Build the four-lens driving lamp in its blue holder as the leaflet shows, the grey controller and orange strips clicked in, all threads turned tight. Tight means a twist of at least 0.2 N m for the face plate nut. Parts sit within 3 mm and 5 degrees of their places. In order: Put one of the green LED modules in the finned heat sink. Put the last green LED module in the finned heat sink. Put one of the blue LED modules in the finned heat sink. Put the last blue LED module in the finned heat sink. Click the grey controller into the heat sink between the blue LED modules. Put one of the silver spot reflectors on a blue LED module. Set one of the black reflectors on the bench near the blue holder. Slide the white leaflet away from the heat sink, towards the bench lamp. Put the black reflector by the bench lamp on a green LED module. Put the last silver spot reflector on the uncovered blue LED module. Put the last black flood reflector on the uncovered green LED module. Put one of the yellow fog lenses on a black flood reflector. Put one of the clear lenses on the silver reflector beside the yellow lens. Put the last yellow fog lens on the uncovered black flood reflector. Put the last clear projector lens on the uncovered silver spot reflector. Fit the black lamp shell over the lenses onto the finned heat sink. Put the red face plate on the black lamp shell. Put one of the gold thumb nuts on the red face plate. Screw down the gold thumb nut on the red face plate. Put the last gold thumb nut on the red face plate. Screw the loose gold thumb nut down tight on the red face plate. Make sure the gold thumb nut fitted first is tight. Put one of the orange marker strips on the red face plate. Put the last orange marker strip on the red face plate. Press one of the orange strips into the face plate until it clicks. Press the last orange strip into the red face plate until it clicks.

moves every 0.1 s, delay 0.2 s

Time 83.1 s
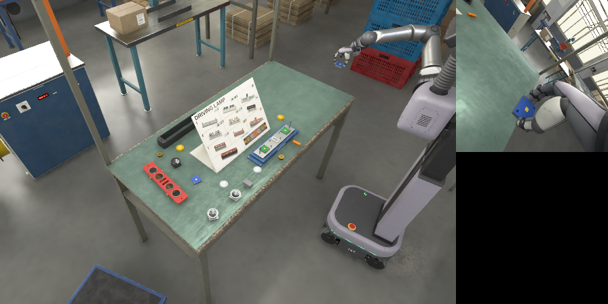C548 R657723618500600500431500572034t511515605i520561606m506562605r492536547e751673603

B518553472
B517549474
B515545476
B513541478
B511536480
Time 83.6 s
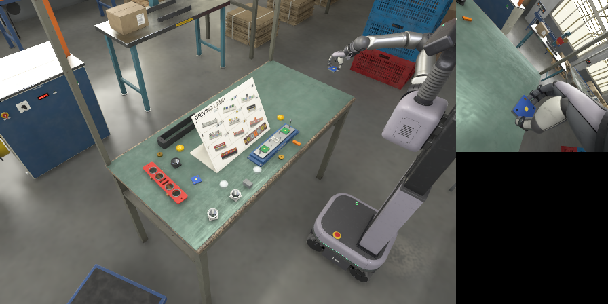C548 R646723608500600500439500579034t514515605i520562606m505562605r492536547e737673583

Rt501526493i499487497 B510531483
B509526486
B507522489
B505516491
B503511494
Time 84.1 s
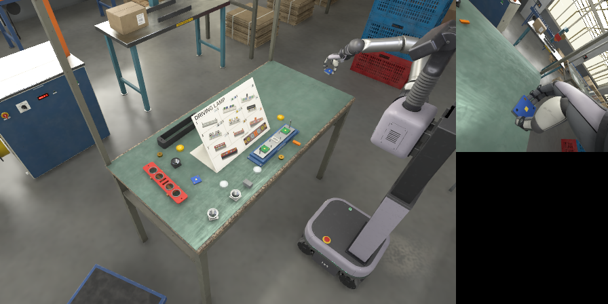C548 R639723602500600500444500583034t513515605i520562606m505562605r492536547e728673570

B502506497
hold
hold
hold
hold
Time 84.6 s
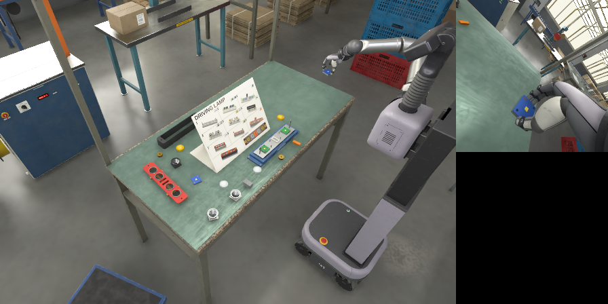C548 R638723601500600500445500584034t513515605i520562606m505562605r492536547e725673567

hold
hold
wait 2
R497501495500499500500
R492503490500498500500t501526493
R484507481500497500500
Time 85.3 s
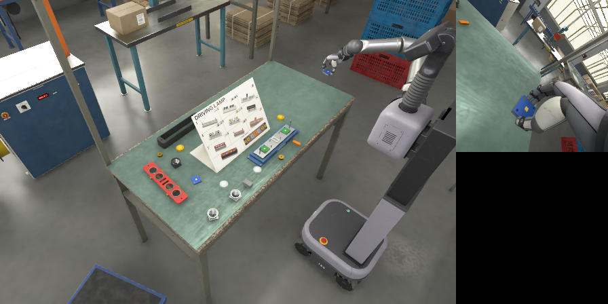C548 R638723601500600500445500584034t513515605i520562606m505562605r492536547e725673567

R476511473500495500500
R470515465500493500500
R465517460500492500500
R463518457500492500500e464490502
R462518456500492500500
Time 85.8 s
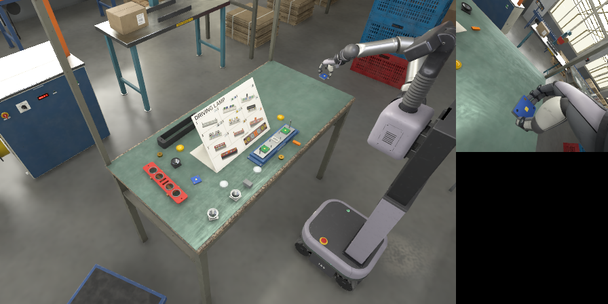C548 R631727593500600500441500580034t512515605i520562606m505562605r492536547e719670567

R463518456500492500500
R463518456500492500500
R463518456500492501500
R462518456500491501500e455500495
R463518457500491501500e454503494
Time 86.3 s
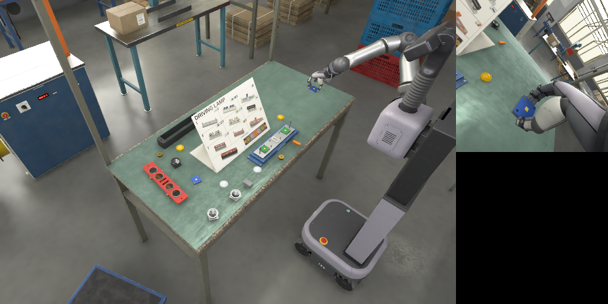C548 R615735574501600500431500573034t512515605i520562606m505562605r492536547e701665567

R463518457499492500500e453505492
R462518456499493500500e452505488
R462518456500494500500e452508485
R461517456500495501500
R461516457
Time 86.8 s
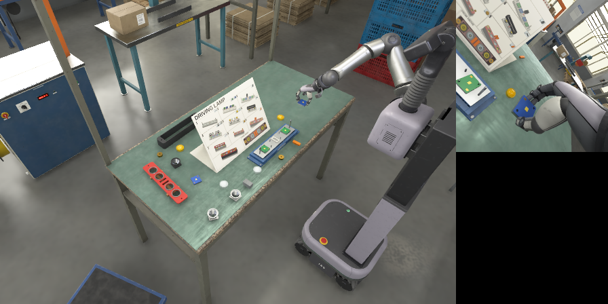C548 R598743556501600500423501564034t512515605i520562606m505562605r492536547e681665563

R461515457500500501500
R461514458500503500500
R463512461500506500500e456517470
R466510465500507501500e462518471
R475508474501507501500
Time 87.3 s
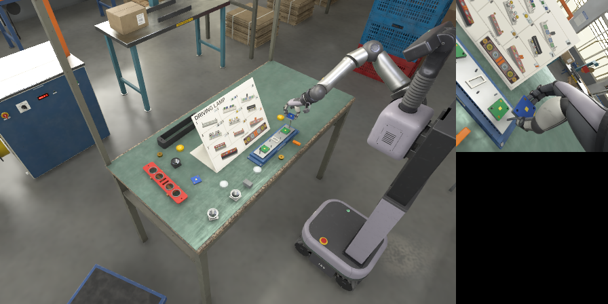C548 R581750538500600500421500562034t512515605i520562606m505562605r492536547e660670553

R483506482
R492503491500502501500
hold
R500500499500500501500
hold
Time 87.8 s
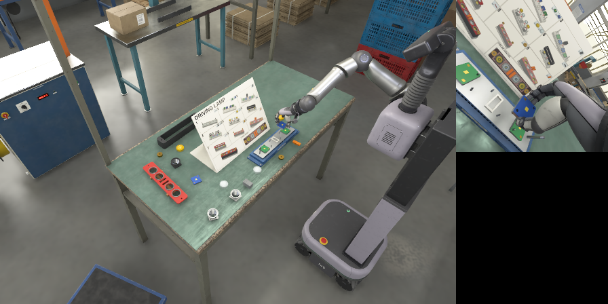C548 R571754527500600500427500568034t512515605i520562606m505562605r492536547e648676544

hold
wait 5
R501499500
hold
hold
R500500500
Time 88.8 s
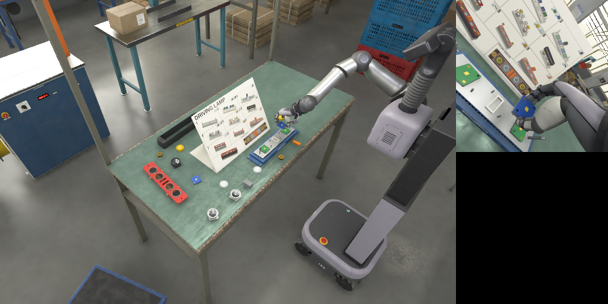C548 R571754527499600500427499568034t512515605i520562606m505562605r492536547e648676543

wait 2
R500503500499501500500
R500508500
R500515500
R500520500499500501500
R500523500
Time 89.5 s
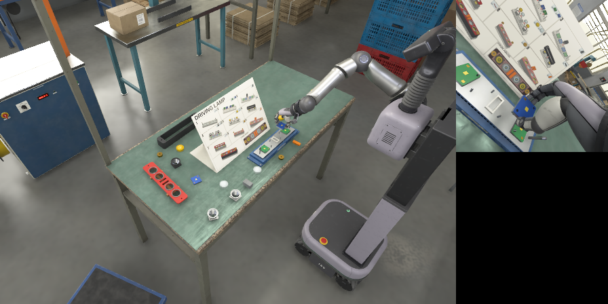C548 R571755527499600500427500568034t512515605i520562606m505562605r492536547e648676544

R500523500e494515501
R500520499500500500500
R500515499
R501509499
hold
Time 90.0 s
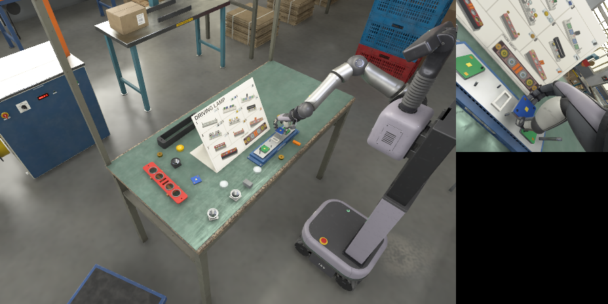C548 R570765527499600499427500568034t512515605i520562606m505562605r492536547e645682544

hold
hold
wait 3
R500501499
R500503499
R500505499
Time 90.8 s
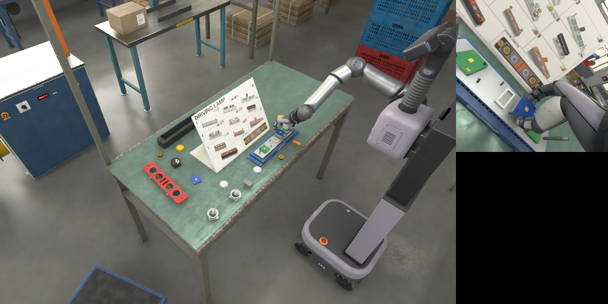C548 R571767527499600499427500568034t512515605i520562606m505562605r492536547e645683543

R500504500
R500503500
hold
hold
hold
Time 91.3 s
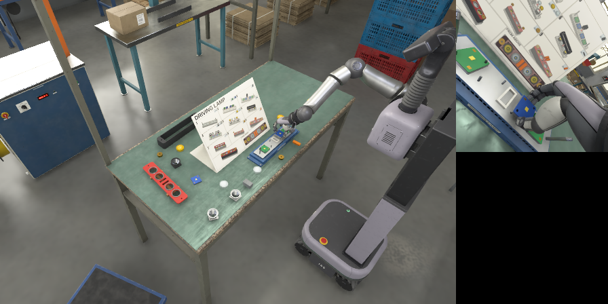C548 R570769527499600499427500568034t512515605i520562606m505562605r492536547e644684543

R501502499
R501505499
R500508499
R500508500
hold
hold
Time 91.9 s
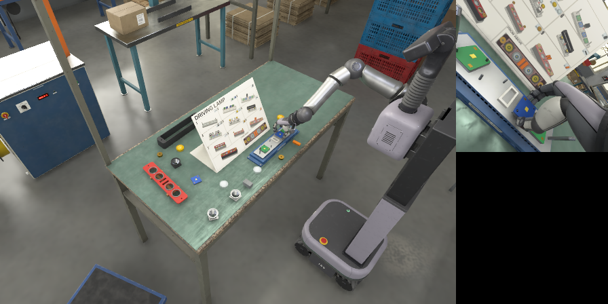C548 R570771527499600499427500568034t512515605i520562606m505562605r492536547e644685543

R500500499
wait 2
Rt501513498i500494499m499494499
Rt501500500i500499500m500499500
Rt500499500i500502500m500501500
Rt500498500i500503500m500503500
Rt500497500i500504500m500504500
Rt500493500i500507500m500508500r500499502
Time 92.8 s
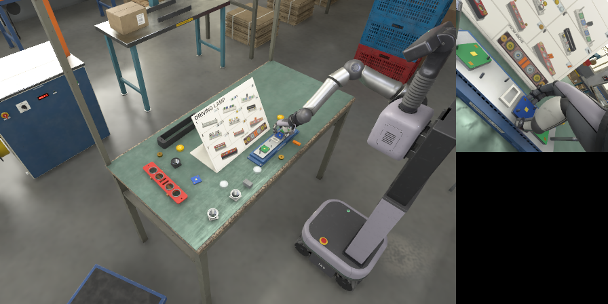C548 R570772527499600499427500568038t512513605i520563606m505563605r492536547e643686543

Rm500509500r500499504
Rt500498500i500503500m500508500r500499504
Rr500499505
Rm500499500r500499504
Rm500497500r500499504
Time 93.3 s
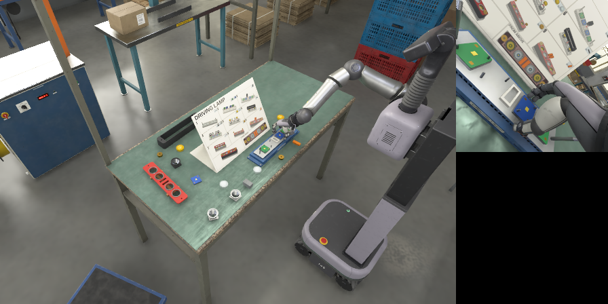C548 R570772527499600499427500568052t512507605i520570606m505573605r492535551e643686543

Rt500501500
hold
Rm500499500
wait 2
R501495500
R501488499
R500476499
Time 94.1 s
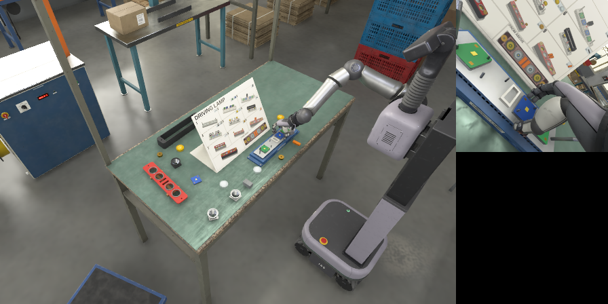C548 R570772527499600499427500568050t512508605i520570606m505570605r492534555e643686543

R500465499501500499500e509481503
R500454502e512477505
R500449505501498499500e516475507
R500455514501496499500e518479511
R499467523500493499500t500498500i500502500m500502500
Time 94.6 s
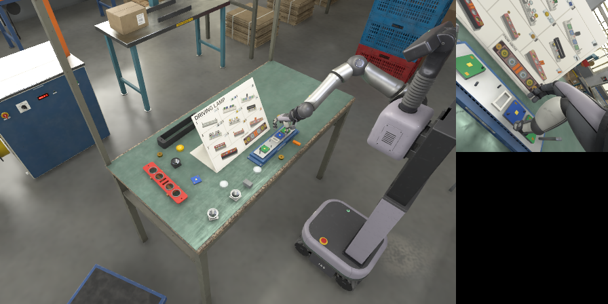C548 R570762527499600499427500568049t512508605i520570606m505570605r492534555e646680544

R499481525500493500500
R499491521500494500500
hold
R500499504
hold
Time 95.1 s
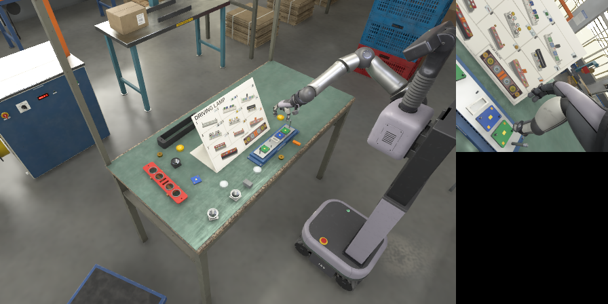C548 R570748536500600500422500562053t512507605i520572606m505572605r492534555e653674549

hold
hold
B502503506
B506508517
B511514529
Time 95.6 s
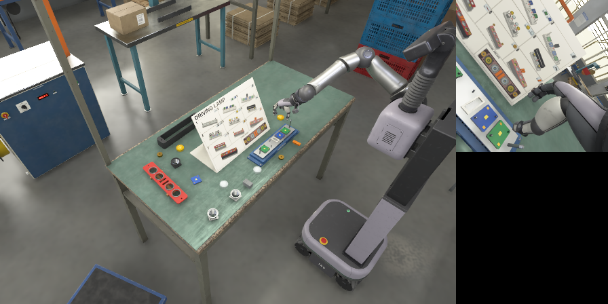C548 R570748537500600500421500561053t512506605i520572606m505572605r492534555e653674550

B516519540
B520524551
B523529560
B525533568
B527536574
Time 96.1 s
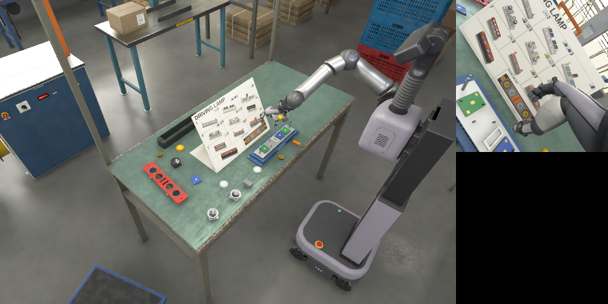C548 R550748519500600500413500550053t512506605i520572606m505572605r492534555e634674544

B528538579
B529540581
B529540581
B528539578
R501499499 B527536575
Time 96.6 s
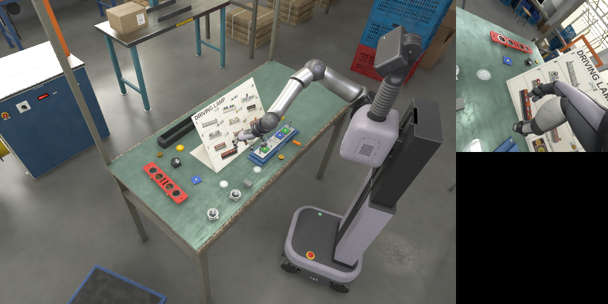C548 R517748474500600500403500524053t512506605i520572606m505572605r492534555e593674522

B525533569
B523530562
B520526553
B516521543
B512515532
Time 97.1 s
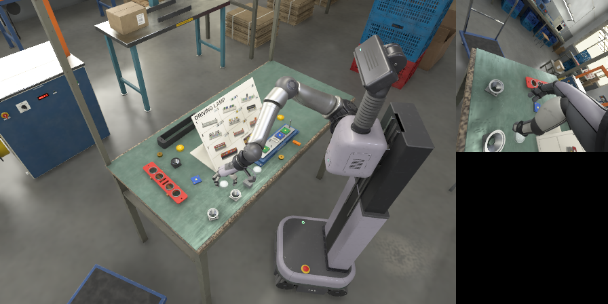C548 R500748427500600500400500499053t512506605i520572606m505572605r492534555e559674491

B507509520
hold
hold
B500500500
hold
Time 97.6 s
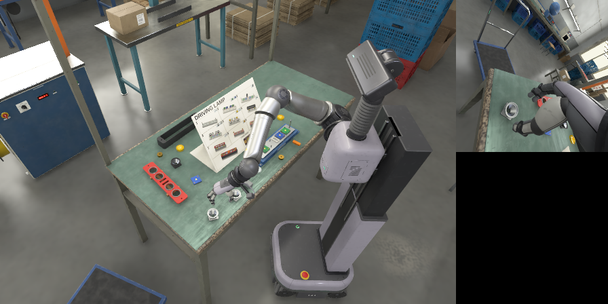C548 R497748410500600500400500491053t512506605i520572606m505572605r492534555e549674476

hold
hold
hold
hold
hold
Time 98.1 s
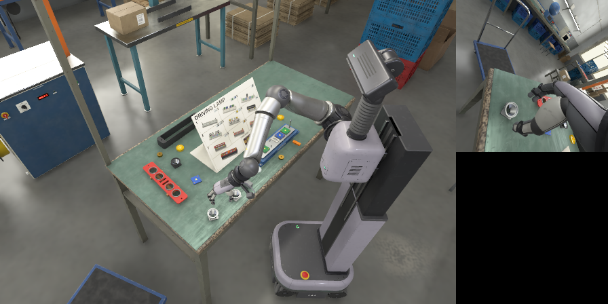C548 R497748410500600500400500491053t512506605i520572606m505572605r492534555e549674476

R498500504500499500500
R494500511500497500500
R487501523500495500500
R480501533500492500500
R474502543500490500500
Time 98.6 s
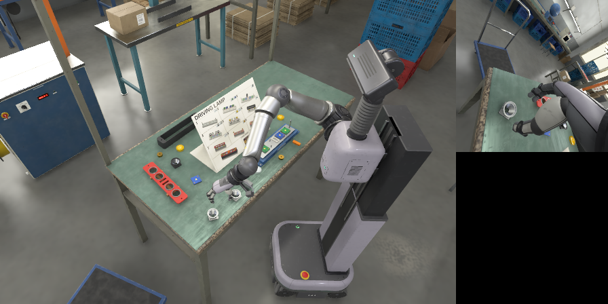C548 R496749412500600500401500489053t512506605i520572606m505572605r492534555e549674478

R470502549500489500500e500511541
R469503552500488500500e501515542
R468503553500488500500e502518540
R468503553500488500500e503519536
R468503553500488500500e502523532
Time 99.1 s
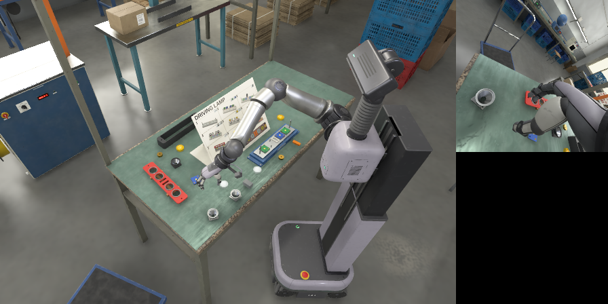C548 R484750432500600500404500474053t512506605i520572606m505572605r492534555e549677493

R468504552500488501500e502525528
R470507550500488501500e499530522
R475517540500490501500
R483528529501492500500
R491535516
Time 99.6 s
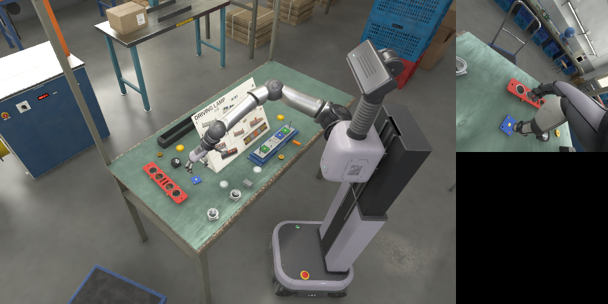C548 R470752454500600500410500457053t512506605i520572606m505572605r492534555e549688506

R496538507
R499538501
R501537499
R501530499
R501522499
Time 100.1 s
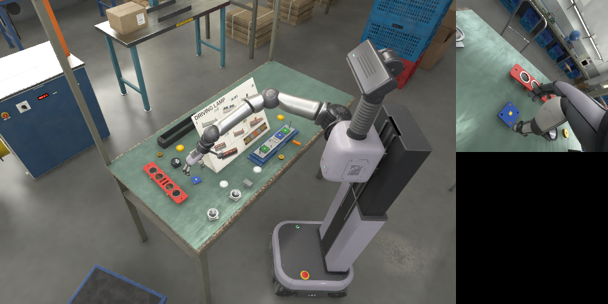C548 R466768461500600500412500452053t512506605i520572606m505572605r492534555e548699506

R501512499
hold
hold
R501499499
hold
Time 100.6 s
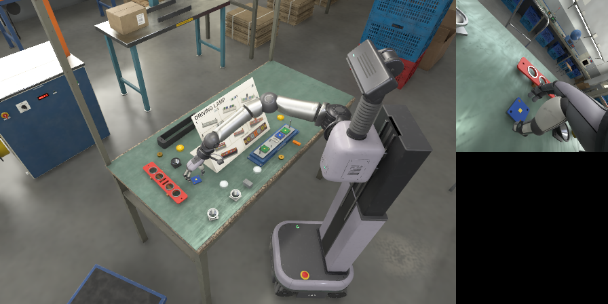C548 R466775461500600500412500452053t512506605i520572606m505572605r492534555e547703505

hold
hold
hold
R501498498
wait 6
R502504500499500501500
R503509500
R503514500e501510501
R502513499e499512499
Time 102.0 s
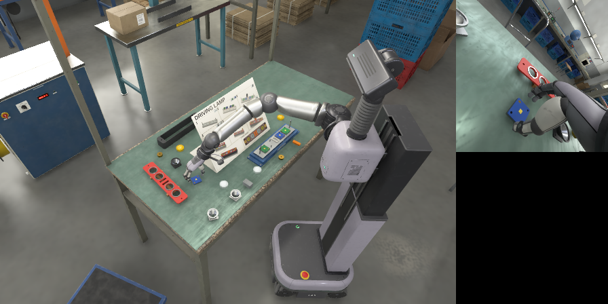C548 R466776460500600500412500452053t512506605i520572606m505572605r492534555e547703505

R501509499
hold
R500500499
Rt500503500i500499500m500498500
Rt501512499i499495499m500494499r500500498
Rt501521497i499490499m500490498
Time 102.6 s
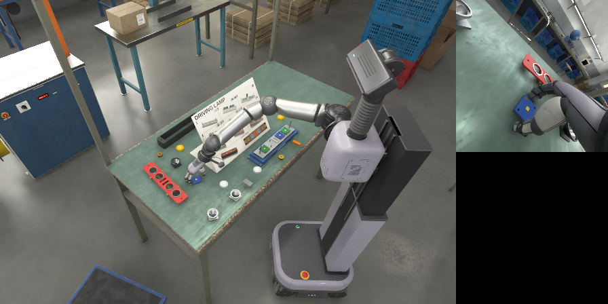C548 R466780460499600499412499452053t512506605i520572606m505572605r492534555e547707505

Rt502525496i499488499m500488498r500500497
Rt502522495i500487499m500487498
Ri500487498m500487498r500500498
Rt501521494i499487497m500486497r500500498
Rt501522494r500500498
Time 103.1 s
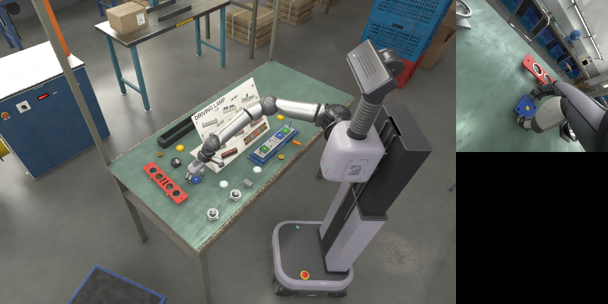C548 R466780460499600499412499452035t513517604i520565605m505564605r492534552e547707505

Ri499488498m499488497r500500498
Rr500500498
hold
Rt502523494r500501498
R501499500
R501495500
R501488500
R501476499r500501499
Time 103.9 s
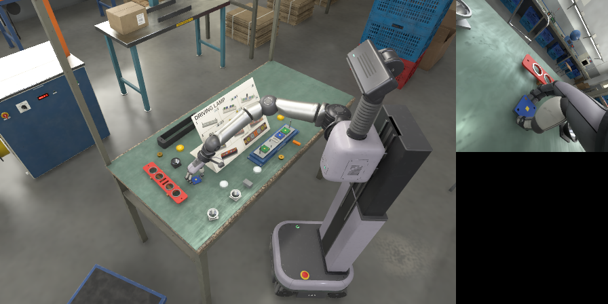C548 R466780460499600499412499452035t513517604i520564605m505564605r492535548e547707505

R501464499
R501453498
R501445499500501500500
R504442501500502499500e508471510
R509445503501504499500e511470512
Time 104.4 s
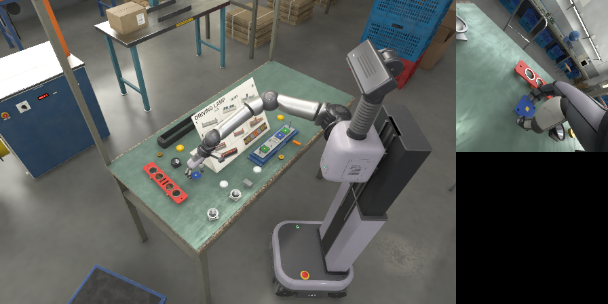C548 R466770460499600499412499452035t513517604i520564605m505564605r492536547e548700507

R520458510500509499500e516469519
R530473516500514500500e522467524
R538487521500518500500e526469527
R541494522500519500500e526475526
R541498522500520500500e526480524
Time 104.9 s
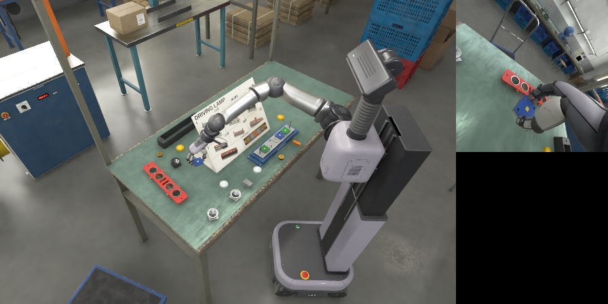C548 R472750463500600500408500461035t513517604i520564605m505564605r492536547e553687513

R541499521500520500500e525486523
R540499521500520499500
R540499521500520499500
R540499522500520499500
R541500522500520500500
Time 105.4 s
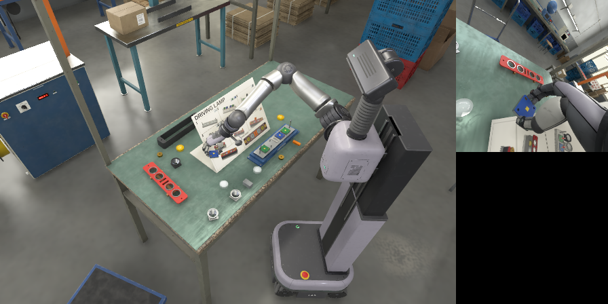C548 R489748473499600500401499489035t513517604i520564605m505564605r492536547e565678524

R541500522500520500500
R540499521500520500500
R537499520500518499500e523507518
R532499517501516499500
R524500513501512499500
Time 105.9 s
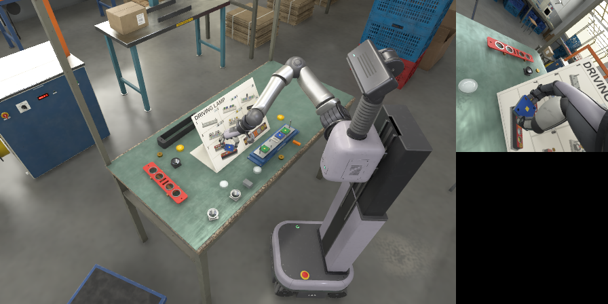C548 R506748483499600499402499519035t513517604i520564605m505564605r492536547e576677533

R516500508501508499500
R509500504500505499500
hold
Rt503523494i498488498m500487496
hold
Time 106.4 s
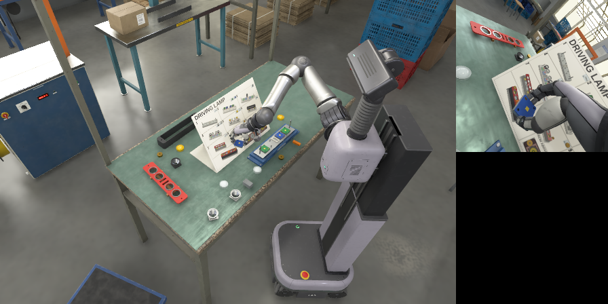C548 R516748489500600500406500535035t513517604i520564605m505564605r492536547e582679538

hold
hold
hold
R500500499
hold
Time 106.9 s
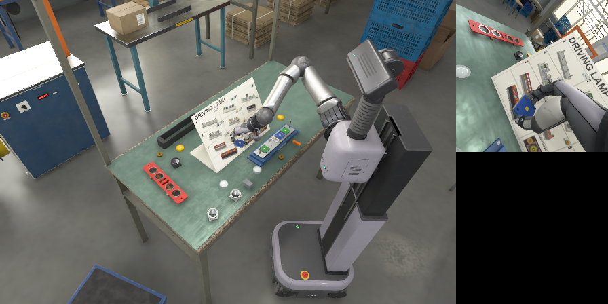C548 R517749489500600500407500536034t514516604i519564605m506563605r492536547e582679538

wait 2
B500500499
B497502491
Rt500523494 B492505476
B486508458
B481510444
B478513435
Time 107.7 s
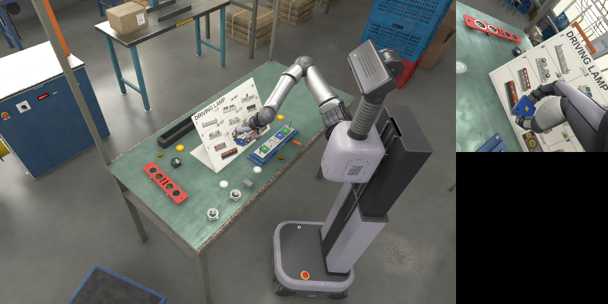C548 R520749493500600500409501540034t514516604i519564605m506563605r492536547e586679538

B476514431
B477514432
B480512439
B484510450
B488506465
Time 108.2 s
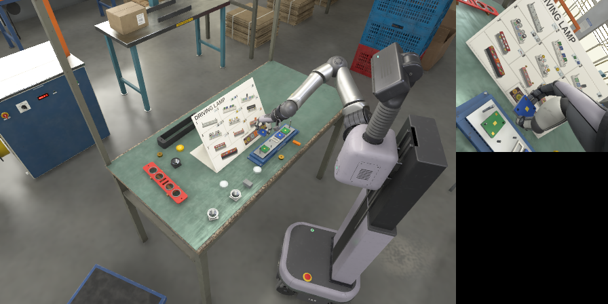C548 R548748509500600500421500561034t513516604i519563605m506563605r492536547e621679538

B494503483
hold
hold
hold
hold
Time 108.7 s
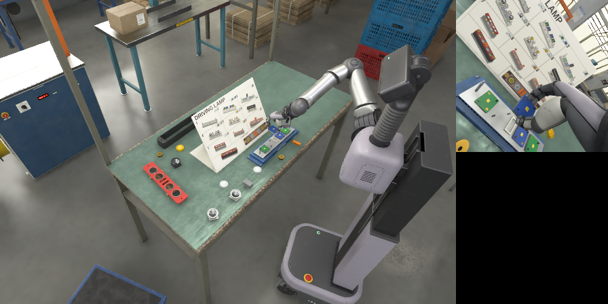C548 R558749513500600500426500567034t513516604i519563605m506563605r492536547e637680535

hold
hold
hold
hold
R500504498
R500510497t500523494i500489498
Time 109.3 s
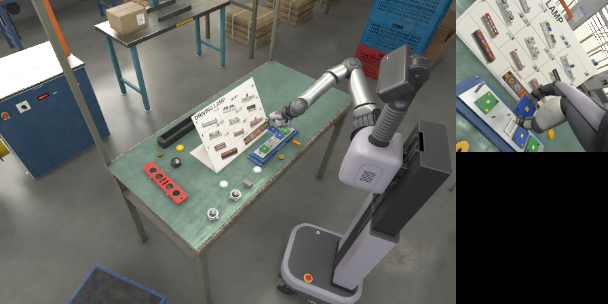C548 R557749513500600500426500567034t513516604i519563605m506563605r492536547e636679535

R500521496
R499530495
R499536496501499500500
R499536497
R500530498
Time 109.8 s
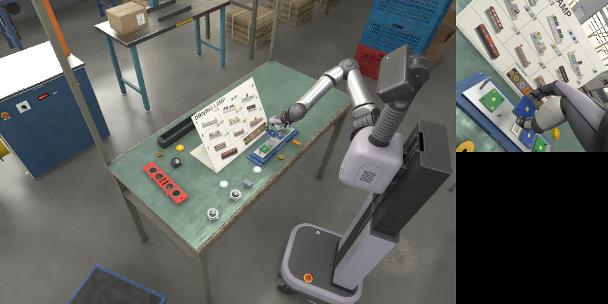C548 R557756512500600500426500567034t512516604i520563605m506563605r492536547e633681535

R501521499
R501511499500500501500
hold
hold
hold
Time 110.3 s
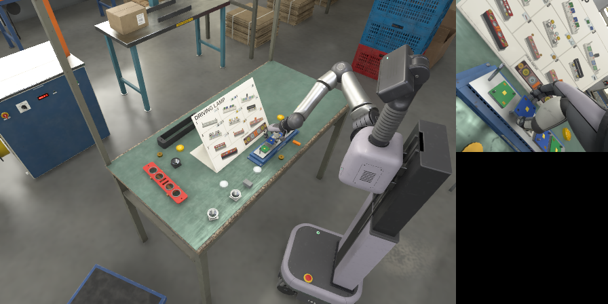C548 R557767512500600500425500567034t512516604i520563605m506563605r492536547e627684535

Rt503523494
hold
hold
R500499499501501500500
R499500500501501499500
R499502500501501499500
